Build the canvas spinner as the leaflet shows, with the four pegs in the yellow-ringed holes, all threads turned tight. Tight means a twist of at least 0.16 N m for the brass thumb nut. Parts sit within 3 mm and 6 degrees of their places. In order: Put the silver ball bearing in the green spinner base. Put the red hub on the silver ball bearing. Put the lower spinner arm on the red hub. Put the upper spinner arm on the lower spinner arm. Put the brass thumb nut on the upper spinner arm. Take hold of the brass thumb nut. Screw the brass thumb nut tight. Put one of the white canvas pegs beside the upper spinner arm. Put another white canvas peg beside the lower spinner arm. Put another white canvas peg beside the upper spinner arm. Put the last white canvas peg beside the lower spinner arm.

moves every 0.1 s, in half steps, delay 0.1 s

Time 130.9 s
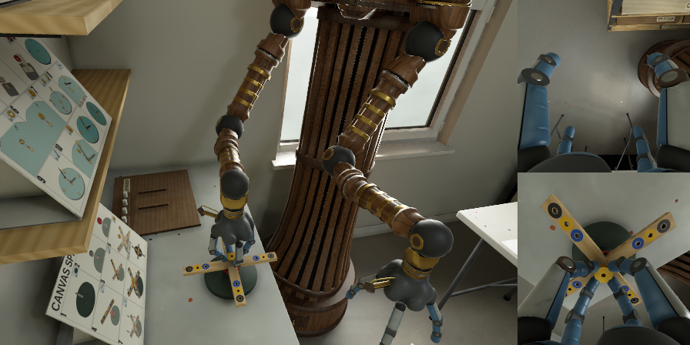C533 R492689418500600500593500537029t500475679i524500679m500524678r476499679e482625522 L600682367500600500415500552195t500610679i610500679m500390679r390500679e576624467

R502500502
R502502504
R502506504
R500508502
R500510502
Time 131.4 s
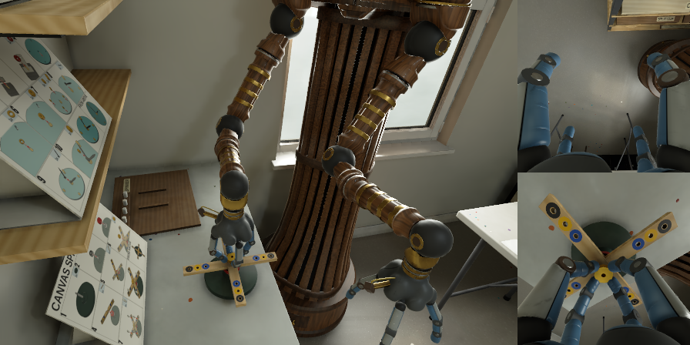C533 R492690418500600500593500537029t500475679i524500679m500524678r476499679e482626522 L600682367500600500415500552195t500610679i610500679m500390679r390500679e576624467

R502498502
hold
hold
R500498502t500510495i485499493m502486493r515502493
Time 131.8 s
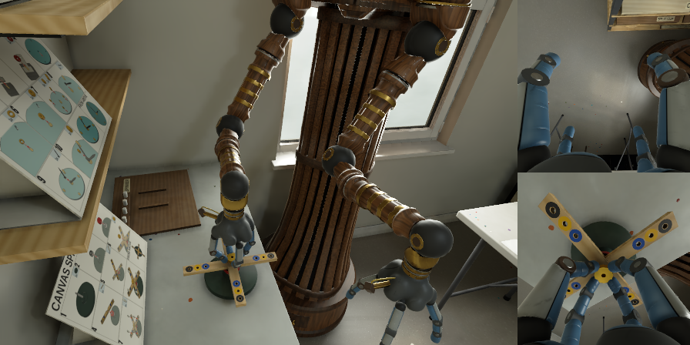C533 R492690418500600500593500537029t500475679i524500679m500524678r476499679e482626522 L600682366500600500415500552195t500610679i610500679m500390679r390500679e576624467

hold
hold
R500494502
R500490502
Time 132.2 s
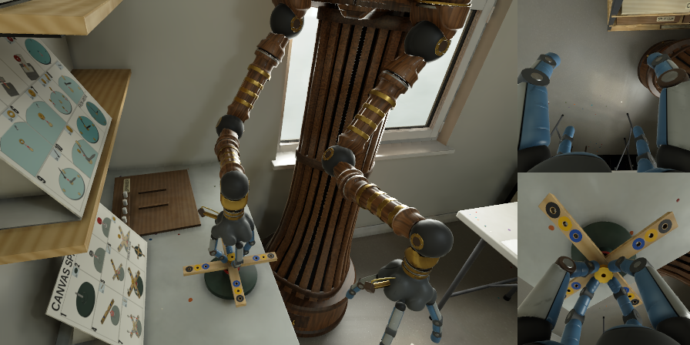C533 R492690418500600500593500537029t500475679i524500679m500524678r476499679e482626522 L601682367500600500415500552195t500610679i610500679m500390679r390500679e576624467

R500490502
hold
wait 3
R500500504
R498502504
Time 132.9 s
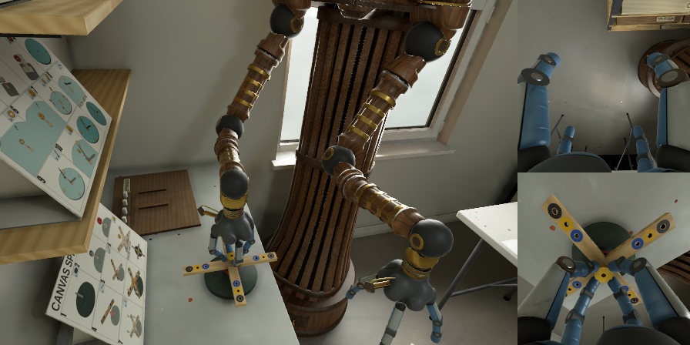C533 R492689418500600500593500537029t500475679i525500679m500524678r476499679e482626522 L600682367500600500415500552195t500610679i610500679m500390679r390500679e576624467

R498506502
R500508502
R502510502
R502510502
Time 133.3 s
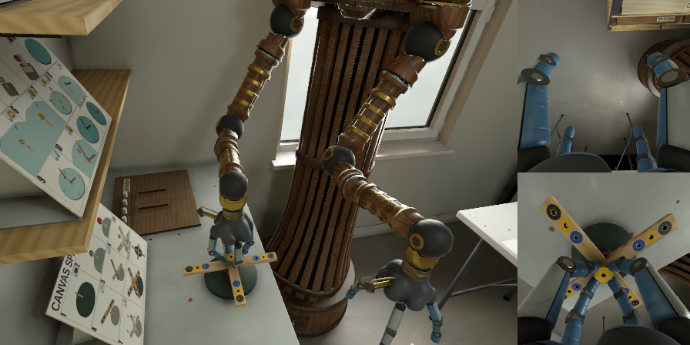C533 R492691418500600500593500537029t500475679i525500679m500524678r476499679e482626522 L600682367500600500415500552195t500610679i610500679m500390679r390500679e576624467

hold
R502498502
R500498502
hold
hold
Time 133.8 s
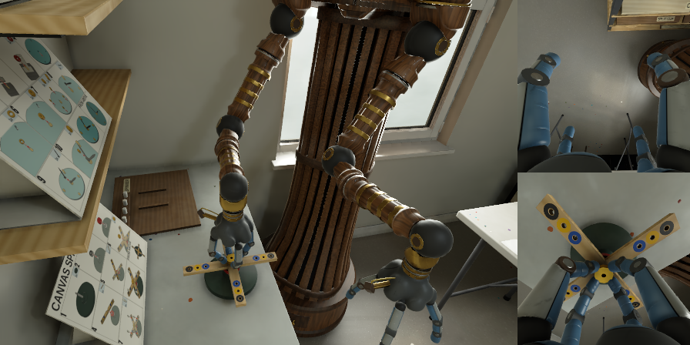C533 R492692418500600500593500537029t500476678i525500679m500524679r476500679e482626522 L601682367500600500415500552195t500610679i610500679m500390679r390500679e576624467

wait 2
R500498502500544500500
R500498502500590500500
R502498502500604502500i484499492m502485493r515500492
R502498502500604502500
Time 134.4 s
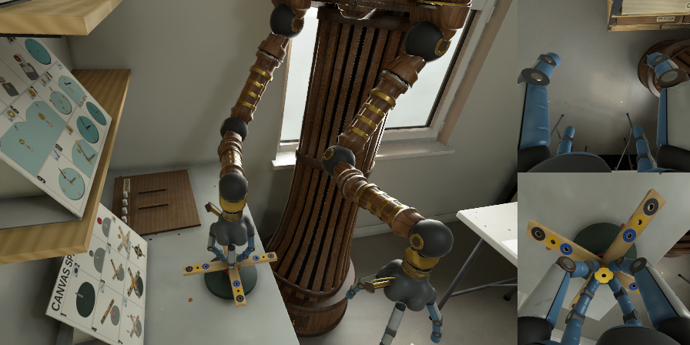C533 R492692418500600500600500494029t500476678i525500679m501524679r476500679e486628523 L600682367500600500415500552195t500610679i610500679m500390679r390500679e576624467

R502498502500602500500
R502498502500602500500
R502498502500600502500
R502498502500600502500
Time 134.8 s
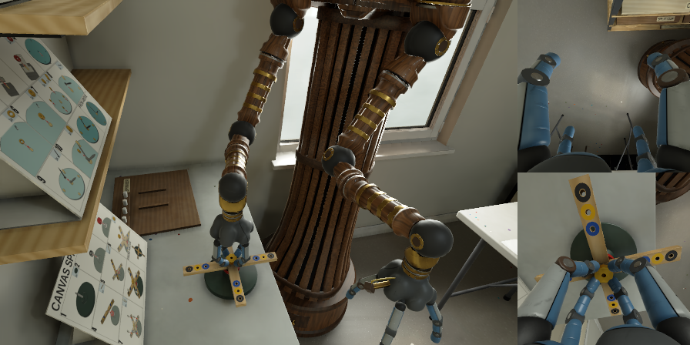C533 R492692418500600501565500424029t500476678i525500679m501524679r476500679e494631522 L600682366500600500415500552195t500610679i610500679m500390679r390500679e576624467

R502498502500600502500e518504495
R502498502500598502500
R502498502498598500500
R502498502498600500500
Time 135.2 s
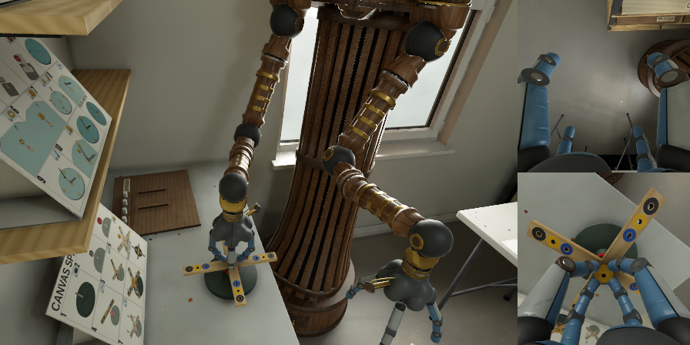C533 R491692418500600501494501400029t500476679i525500679m501524679r476500679e499633522 L600682367500600500415500552195t500610679i610500679m500390679r390500679e576624467

R502498502500600500500
R502500502500600502500
R502498500500600502500
R502498500500600500500
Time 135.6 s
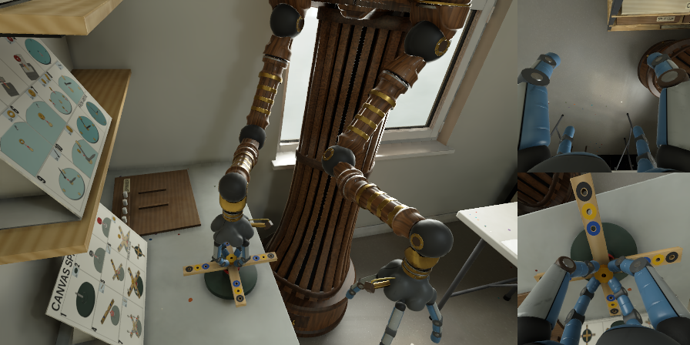C533 R491692418500600500425500433029t500476678i525500679m501524679r476500679e505634521 L600682367500600500415500552195t500610679i610500679m500390679r390500679e576624467

R502498500500598500500t501510495i484500492m501485492r515499492e509498493
R502498500500596500500
R502498502500596500500
R502498502500596502500
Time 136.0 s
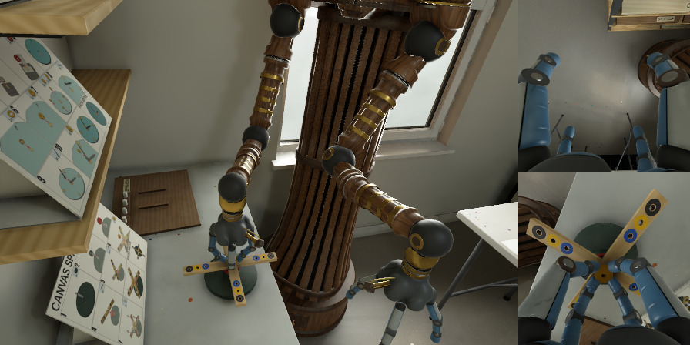C533 R492692418501600500400501503029t500476678i524500679m500524679r476499679e508634521 L600682367500600500415500552195t500610679i610500679m500390679r390500679e576624467

R502498500500594502500
R502498500498594500500
R502498502498596500500
R502498500500596500500
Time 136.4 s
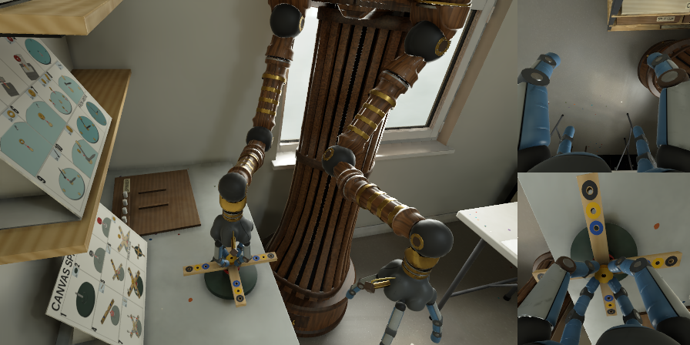C533 R492692418500600500429500570029t500476678i524500679m500524679r476500679e512635520 L601682367500600500415500552195t500610679i610500679m500390679r390500679e576624467

R502498500500594500500
R502498500500568502500
R502498500500530500500
hold
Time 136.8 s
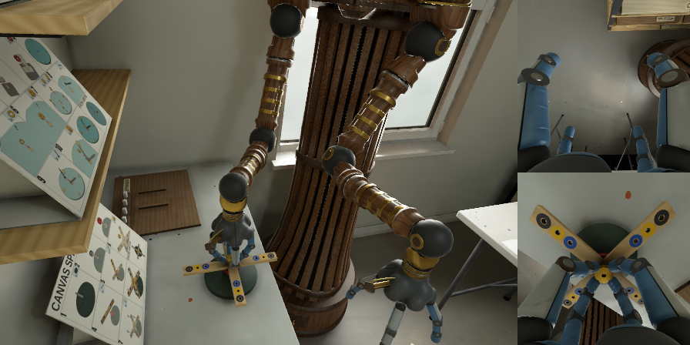C533 R492692418500600500480500598029t500476678i525500679m501524679r476500679e515635520 L601682367500600500415500552195t500610679i610500679m500390679r390500679e576624467

hold
R502498502500496500500t501507497i489500495m501489495r511500495
Rt500502499i497500499m500497499r503500499
R500498500500494500500t500499500i501500500m500501500r499500500
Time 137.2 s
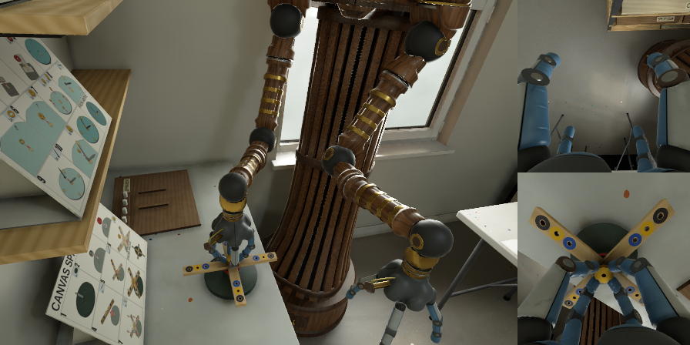C533 R492692418500600500480500598029t500476679i525500679m500524679r476499679e515635519 L600682367500600500415500552195t500610679i610500679m500390679r390500679e576624467

R500498500500488500500t500499500i501500500m500501500r499500500
R502500502500456500500t500498500i502499500m501501500r498500500e484496499
R500500502500422500500t500497500i502499500m501502500r498500500
R498498502500408500500t500495500i505499499m500505499r495500500
